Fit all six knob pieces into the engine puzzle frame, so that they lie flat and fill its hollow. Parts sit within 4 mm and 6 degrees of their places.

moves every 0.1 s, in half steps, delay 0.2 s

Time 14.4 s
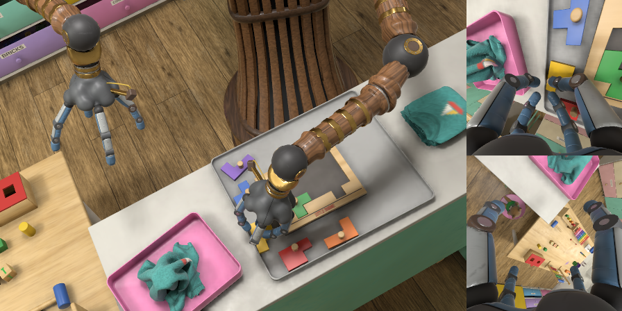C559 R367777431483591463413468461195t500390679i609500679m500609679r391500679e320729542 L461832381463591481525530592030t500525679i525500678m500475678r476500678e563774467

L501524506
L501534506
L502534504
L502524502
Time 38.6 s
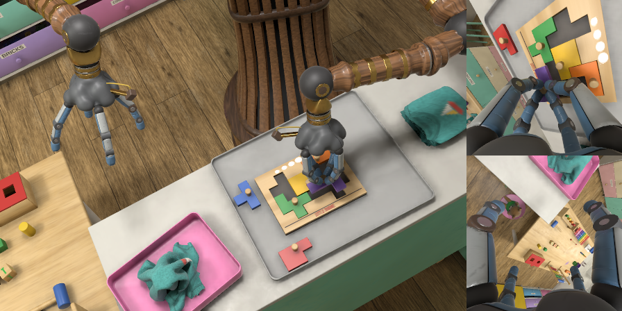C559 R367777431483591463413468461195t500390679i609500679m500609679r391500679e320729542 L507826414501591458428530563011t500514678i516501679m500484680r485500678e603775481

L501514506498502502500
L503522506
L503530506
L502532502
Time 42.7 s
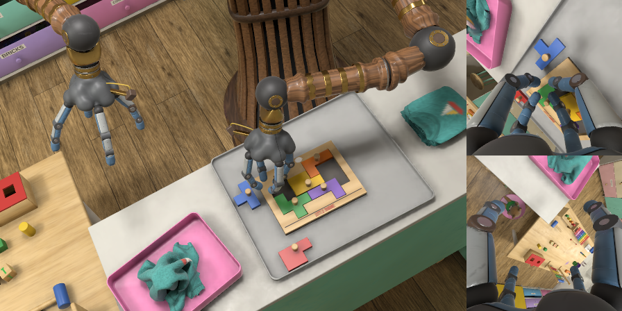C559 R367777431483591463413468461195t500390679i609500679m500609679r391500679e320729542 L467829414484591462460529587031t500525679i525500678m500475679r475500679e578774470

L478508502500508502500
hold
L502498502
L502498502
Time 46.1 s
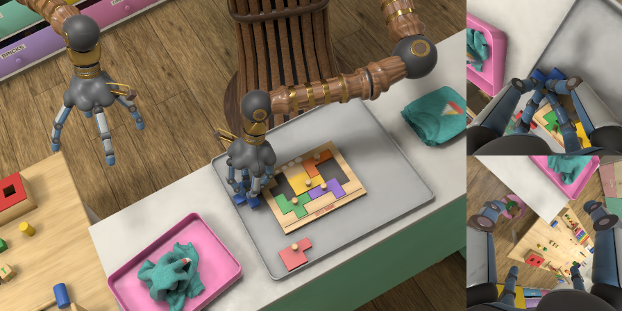C559 R367777431483591463413468461195t500390679i609500679m500609679r391500679e320729542 L455838414479591464470529591012t500517677i515500678m499485678r483500677e570778469

L579458513t500489494i483500490m502518490r514500492e569482514
L601488515500504500500t500487493i481500489m502520488r516500491e588502528
R504496502500500500500 L603506515t500487492i480500488m502521487r517500490e591512536
R502498502 L575512511
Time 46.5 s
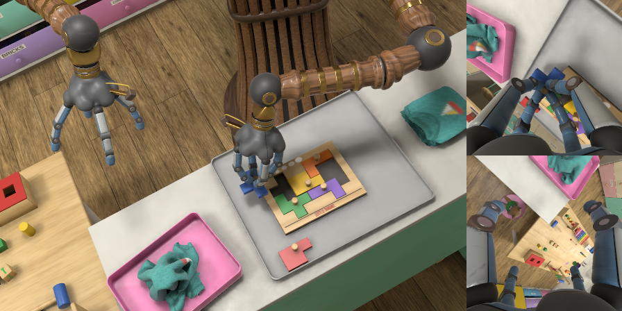C559 R367777431484591463413469461195t500390679i609500679m500609679r391500679e320729542 L464824416479591464471530591012t500517678i515500678m500485678r483500677e580772470

L540508507502502500500
L516504503
L504500502500500498500t500491495i487500493m502514492r510500494
hold
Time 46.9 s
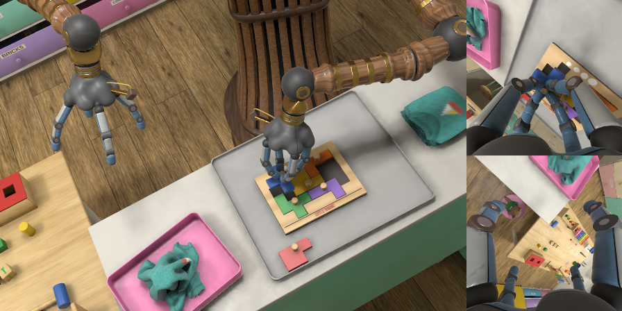C559 R367777431484591463413469461195t500390679i609500679m500609679r391500679e320729542 L481826418477591464473530592011t500516677i515500678m500486678r483500677e595774477

hold
L504498502
hold
hold
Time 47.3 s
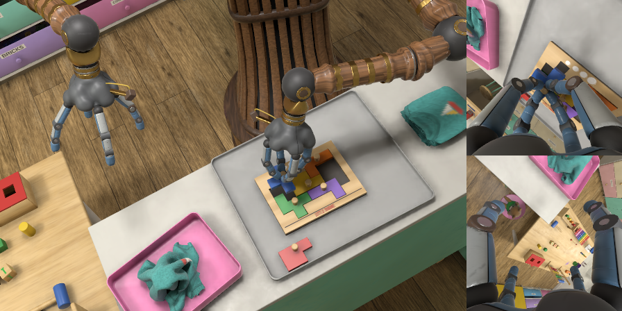C559 R367777431484591463413469461195t500390679i609500679m500609679r391500679e320729542 L481826418478591464473530592012t500517677i515500678m500485678r483500677e595774477

L504498502
hold
hold
hold
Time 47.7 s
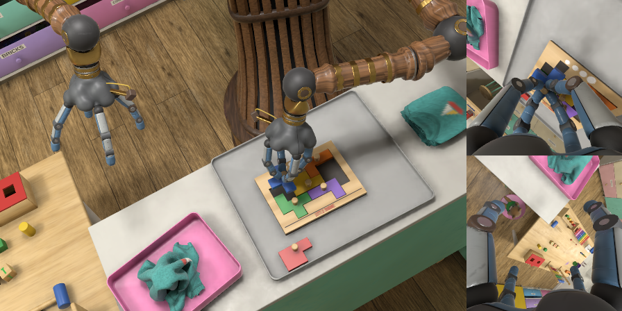C559 R367777431484591463413469461195t500390679i609500679m500609679r391500679e320729542 L482826418478591464473530592012t500517677i515500678m500485678r483500677e595774477

L500506500502500498500
L498514500502500496500
L496522502502500496500
L498528502
L502532502e496514502
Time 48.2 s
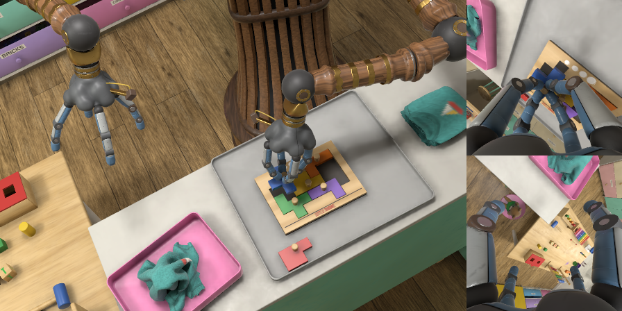C559 R367777431484591463413469461195t500390679i609500679m500609679r391500679e320729542 L481828418480592465474529592012t500517677i515500678m500485678r483500677e594774476

L502530502e498512502
L502524502
L502520502
L502514502500498500500
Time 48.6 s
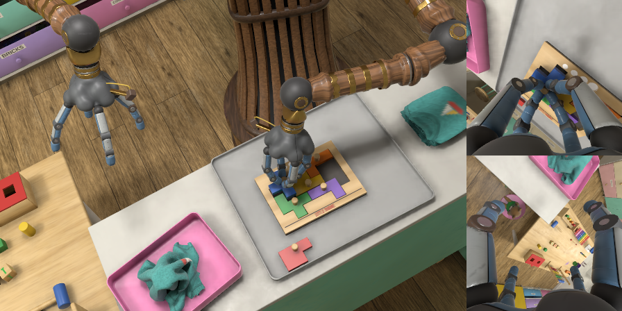C559 R367777431484591463413469461195t500390679i609500679m500609679r391500679e320729542 L481835418480592466474529592012t500517677i515500678m500485678r483500677e593777476

L502510502
L502506502
L502504502
L502502502t501490495i487499493m503515492r510500495
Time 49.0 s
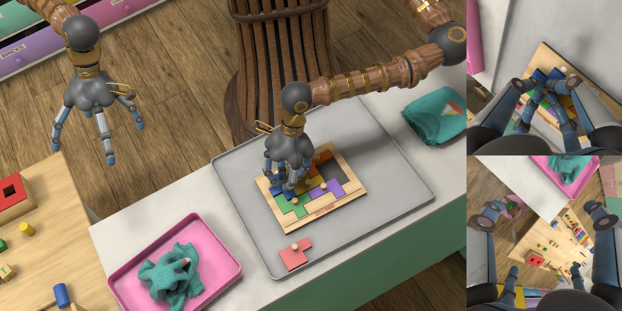C559 R367777431484591463413469461195t500390679i609500679m500609679r391500679e320729542 L481839418481592466473529592012t500517677i515500678m500485678r483500677e592780477

hold
hold
hold
hold
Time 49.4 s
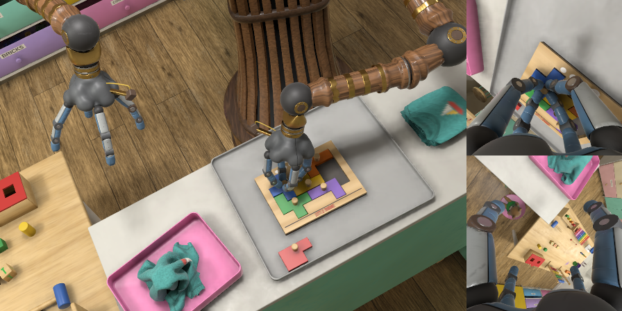C559 R367777431484591463413469461195t500390679i609500679m500609679r391500679e320729542 L481839418481592466473529592012t500516678i515500678m500485679r483500677e592780477

hold
L500498502t501490494m503516491
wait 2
Lt501492496i490500495m502512493r507500496
Lt500497499i497500498m501504498r502500499
Lt500501500i501500500m500499500r499500500
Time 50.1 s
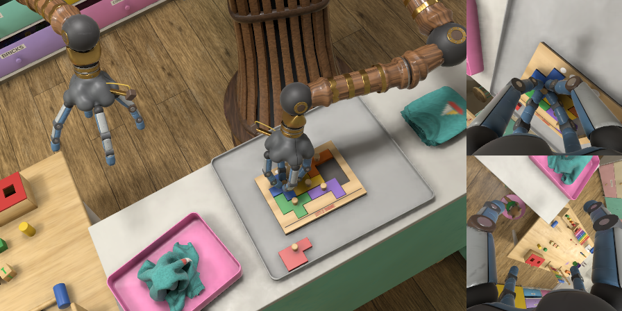C559 R367777431484591463413469461195t500390679i609500679m500609679r391500679e320729542 L481839418481592466473529592012t500516678i515500679m500485679r483500677e592780477

Lt500501500i501500500m500499500r499500500
Lt500502500i502500500m500498500r498500500
Lt500503500i502500500r498500500
L502500502t500506500i507500500m500493500r495500500
Lt500508501i507500500m500493500r494500501
Lt500509502r496500501
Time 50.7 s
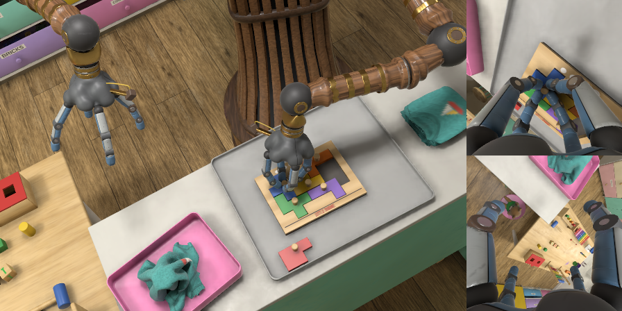C559 R367777431484591463413469461195t500390679i609500679m500609679r391500679e320729542 L480839418481592466473529592017t500519677i518500679m500482679r480500678e592780477

Lt500508502
L502500502t500508502
L502494502t500507503r498501501
L502482502t500507503
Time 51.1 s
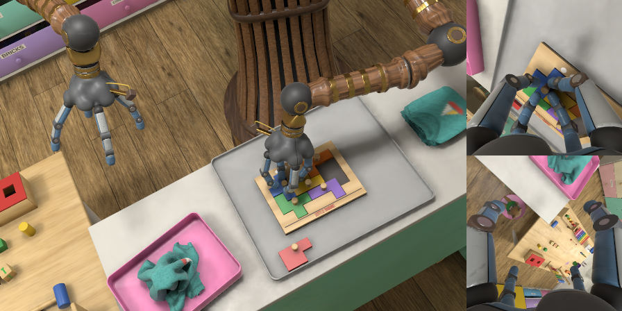C559 R367777431484591463413469461195t500390679i609500679m500609679r391500679e320729542 L481839418481592466473529592029t500524677i524500679m500476679r476500678e592780477

L502464500500498500500t500504503r500500501e497476492
L503450492500494500500t500497500
L503456468500482500500t500494499r501500500
L505474440500470502500
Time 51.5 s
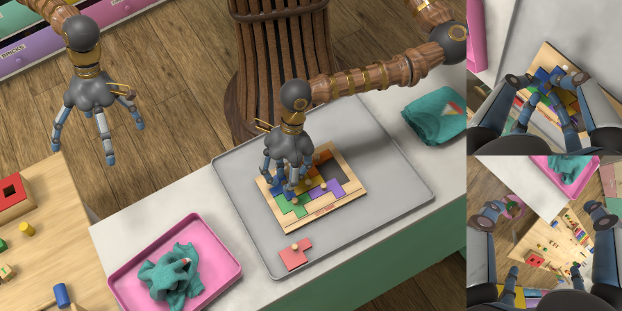C559 R367777431484591463413469461195t500390679i609500679m500609679r391500679e320729542 L481834417481592466472529592036t500531680i524500679m500475679r475500679e592778476

L506488412498456502500e448488477
L507496394496446500500e430484472
L508498384496442500500e416486471
L508502384496440500500e408488474
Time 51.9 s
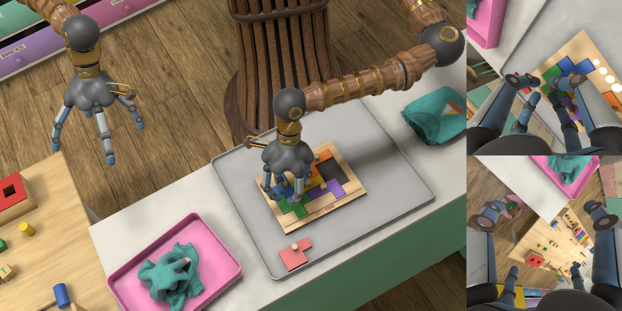C559 R367777431484591463413469461195t500390679i609500679m500609679r391500679e320729542 L482829402490592462448528581030t500525679i524500679m500475679r475500679e585774473

L507506396494446499500e406488478
L507510414494456499500e415492485
L507510444494470499500
L504508474496486500500
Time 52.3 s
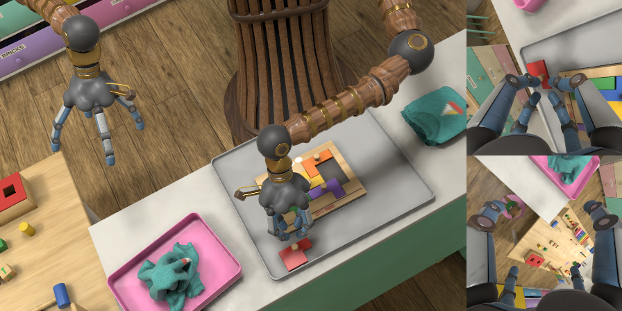C559 R367777431484591463413469461195t500390679i609500679m500609679r391500679e320729542 L484830377507592461420529552030t500525679i524500679m500475679r475500679e566770467

L505502492496496500500
hold
hold
L500500502
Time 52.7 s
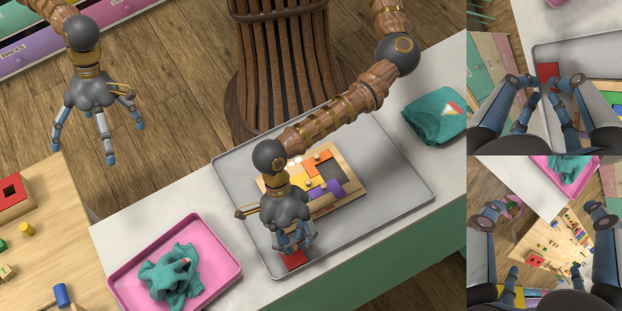C559 R367777431484591463413469461195t500390679i609500679m500609679r391500679e320729542 L485832371512591460415530543030t500525679i524500679m500475679r475500679e558770465

hold
L500506504
L501514506
L501528506
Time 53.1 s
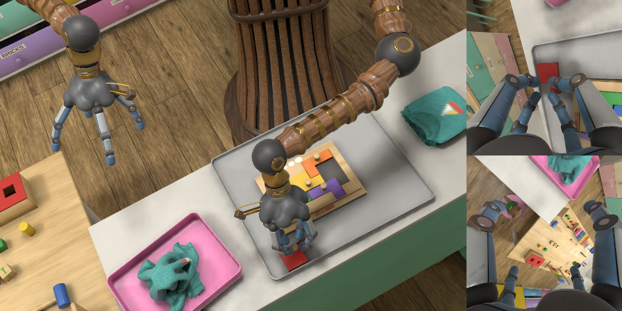C559 R367777431484591463413469461195t500390679i609500679m500609679r391500679e320729542 L484832371512591459415530543030t500525679i524500679m500475679r475500679e558770465

L502534504
L502530504
L502520502
L502508502
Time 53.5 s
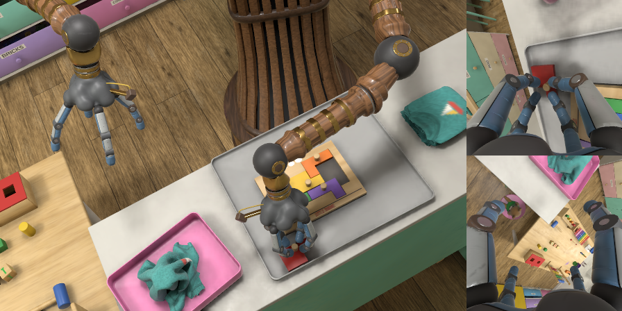C559 R367777431484591463413469461195t500390679i609500679m500609679r391500679e320729542 L484839372512591460415530543030t500525679i524500679m500475679r475500679e558774466

Lr499500500
hold
Lr498501500
Lt500498500i497500500m500503500r501501501
Lt500495500i495500500m500506500r504500501
hold
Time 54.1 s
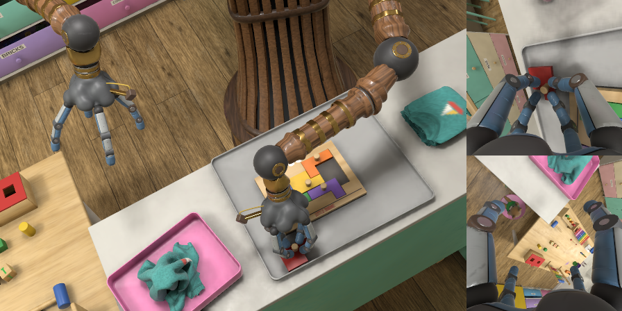C559 R367777431484591463413469461195t500390679i609500679m500609679r391500679e320729542 L484841372512591459415530543029t500524679i524500679m500475679r476500678e558775466

Lt500495500i495500500m500506499r505500500
Lt500495500i495500500m500506500r506501500
Lt500495500i495500500m500503500
Lt500495500i494500500m500501499
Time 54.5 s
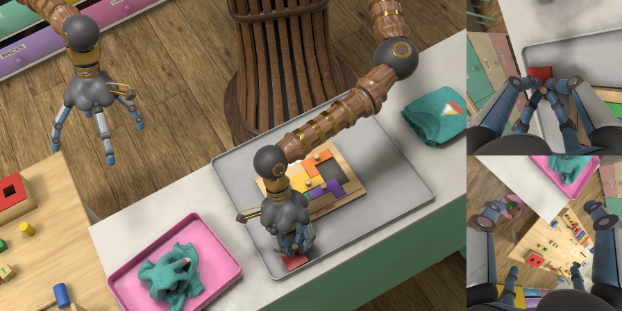C559 R367777431484591463413469461195t500390679i609500679m500609679r391500679e320729542 L484841372511591459415530543018t500519679i519500679m500481679r481499679e558775466

Li499500500r500500499
Lt500495497i491500495m500512495r510500495
Lt500490493i482500488m500521489r519500489
L502498500t500486490i476500484m500526485r525500485
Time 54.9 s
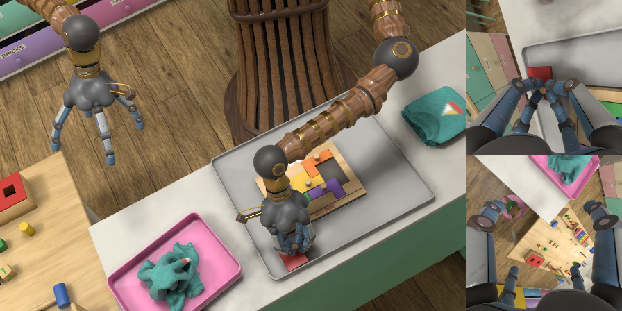C559 R367777431484591463413469461195t500390679i609500679m500609679r391500679e320729542 L484841372511591459415530543015t500515680i517500680m500481680r483500680e558775466

L502486502t500486491i477499485r523499486e494488497
L502466504i478499486m501523486e498478496
L504436504e501470494
L505418510500506500500e512464495
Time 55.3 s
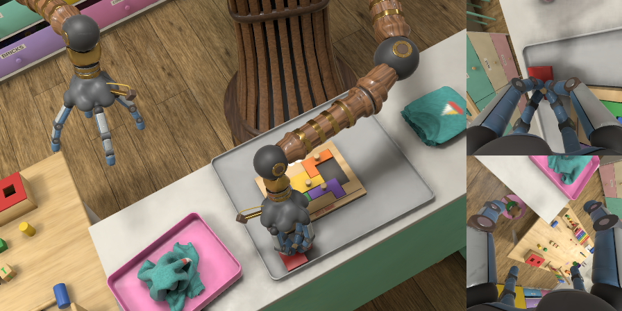C559 R367777431484591463413469461195t500390679i609500679m500609679r391500679e320729542 L485839372512591459415530543011t500515678i515501679m499484679r485501679e558774466

L518430528500522500500e548474502
L534458547502538500500e583494513
L550482567502554502500e616514528
L559494583502566502500e637520544
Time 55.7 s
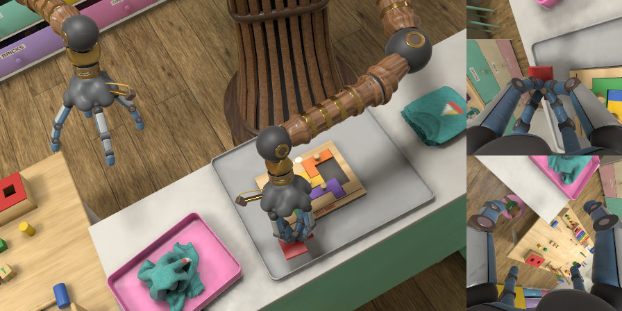C559 R367777431484591463413469461195t500390679i609500679m500609679r391500679e320729542 L487825376507590458421531553011t500515678i516501679m500484679r485501679e564768466

L563500590502574500500e634520554
L562500592502576500500e623520561
L561500590502576500500e613518566
L561500588502576500500e599516567
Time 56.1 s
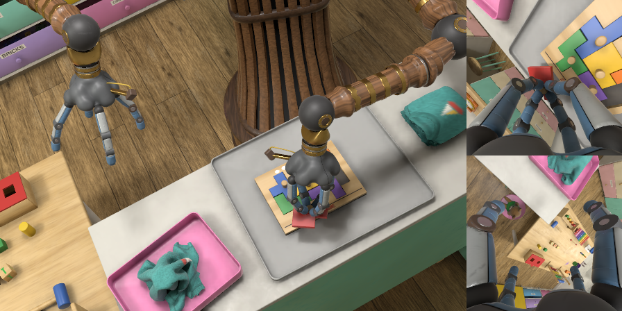C559 R367777431484591463413469461195t500390679i609500679m500609679r391500679e320729542 L498823394486590460457531585011t500515678i516501679m500484679r485501679e593771475

L561500588504576502500e585516566
L559502587504574502500e569516560
L554506577504568500500e554514551
L545510564502556500500i478498486m500523486r522498487e537514539
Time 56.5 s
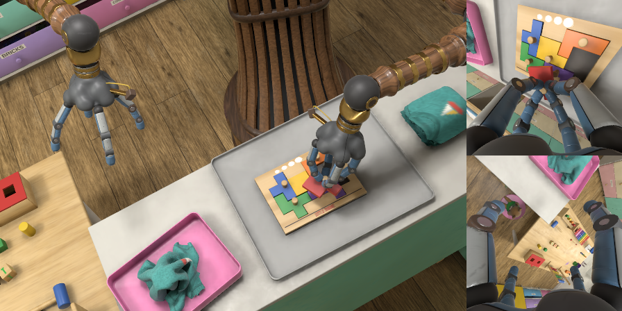C559 R367777431484591463413469461195t500390679i609500679m500609679r391500679e319729542 L511823414466590474510531595011t500515678i516501679m500484679r485501679e616774490

L528512543502538500500e520512524
L514510523504520500500
L505504510504508500500
hold
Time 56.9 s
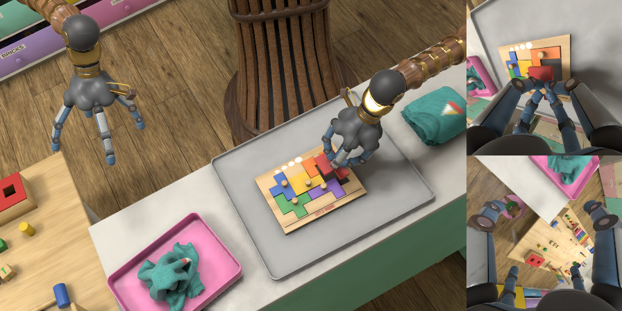C559 R367777431484591463413469461195t500390679i609500679m500609679r391500679e320729542 L518826426459591488542531585011t500515678i516500679m500483679r485500679e626777500

hold
L504506502498498500500
L504514504
L503524506498496502500
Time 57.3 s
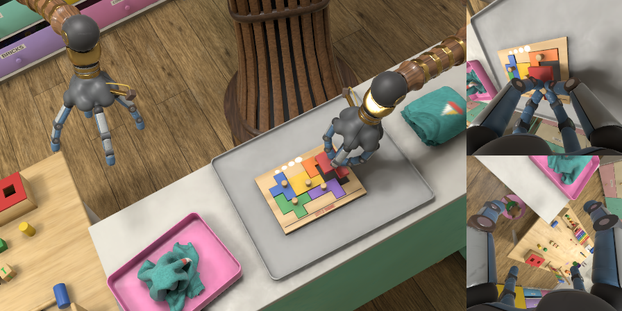C559 R367777431484591463413469461195t500390679i609500679m500609679r391500679e320729542 L518826427459591489544530585011t500515678i516500679m500483679r485500679e626777501

L504530504498496502500
L502532502i477497485
L502532502
L502528502e498510502
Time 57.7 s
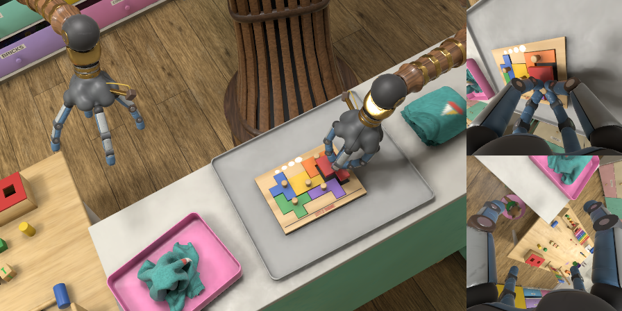C559 R367777431484591463413469461195t500390679i609500679m500609679r391500679e320729542 L519832427459590487542531585011t500515678i516500679m500483679r485500679e627781503

L502520502498500500500
L502512502
L502510504
L502508502
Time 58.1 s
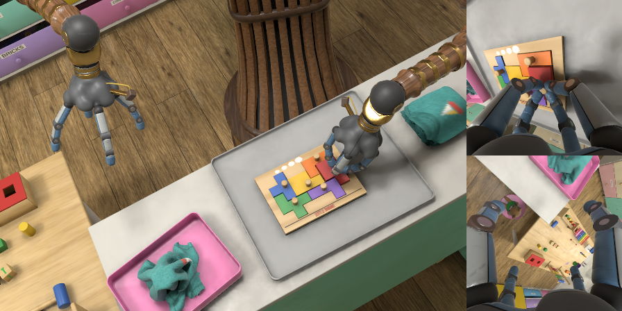C559 R367777431484591463413469461195t500390679i609500679m500609679r391500679e320729542 L519838427459590487542532585011t500514678i515500679m500483679r485500679e627784504

L502506502
hold
hold
Lt500490494i482498489m500518490r517498490
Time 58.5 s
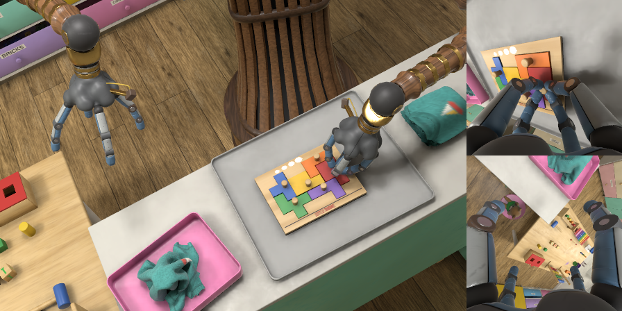C559 R367777431484591463413469461195t500390679i609500679m500609679r391500679e320729542 L519840427459590486542532585011t500514678i515500679m500483679r485500679e627785504

Lt500497498i494499497m500506497r506499497
Lt500501500i501500500m500499500r499500500
Lt500501500i501500500m500499500r499500500
Lt500502500i501500500m500499500r498500500
Lt500503500i502500499m500498499r498500500
Lt500507500i506500499m500495499r493500500
Lt500510501i508500499m500493499r490500500
Lt500511502i506500501m500495500r489500501
Lt500509502i503500501r491500501
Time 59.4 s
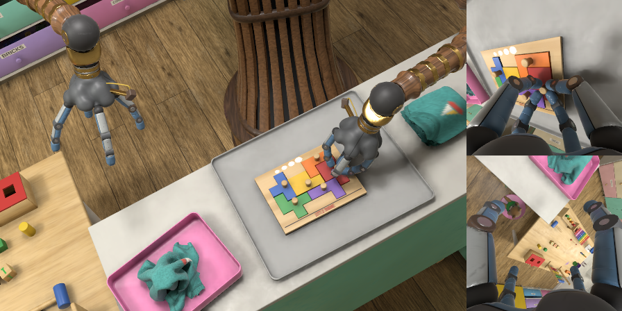C559 R367777431484591463413469461195t500390679i609500679m500609679r391500679e320729542 L519840427459590486542532585020t500519677i521500678m500479679r481500678e627785504

Lt500506501r493500501
L502494500t500501500i498500499m500502499r498500500
L500484498t500495498i492500496m500508496r506500498
L500456498t500488496i485500493m500515493r515500494
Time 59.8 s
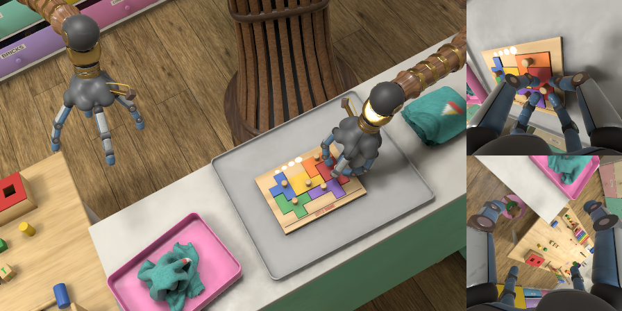C559 R367777431484591463413469461195t500390679i609500679m500609679r391500679e320729542 L519839427459590487542532585033t500528678i525500679m500475679r474500677e627785504

L502426502t500485493i480500489m500520489r521500490e503460486
L506404501500496500500t500504502i506500503m500494503r494500503e505446484
L512396497500488500500t500508504m500487506r489500506e507442487
L527408488500472500500e512448497
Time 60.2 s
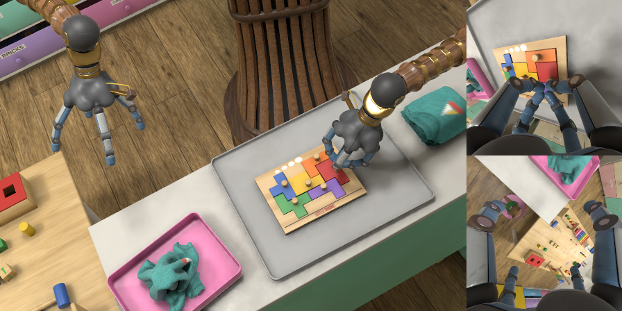C559 R367777431484591463413469461195t500390679i609500679m500609679r391500679e320729542 L519827427459590486541532585006t500515673i511501672m500489672r488500672e627780503

L542430478502454500500t500502502e516458505
L555460471500440502500e521472516
L561484467500432502500
L563494465500430500500
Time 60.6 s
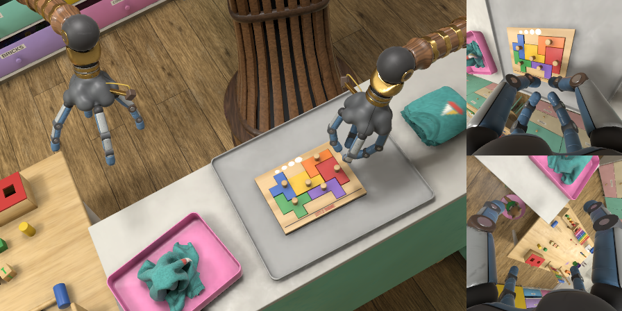C559 R367777431484591463413469461195t500390679i609500679m500609679r391500679e320729542 L526809422465590476517531594030t500525679i524500678m500476678r476500678e630768502

L561498465500430500500
L555500471498436500500i501500500e500488498
L546500474498446498500
L531500485500466498500
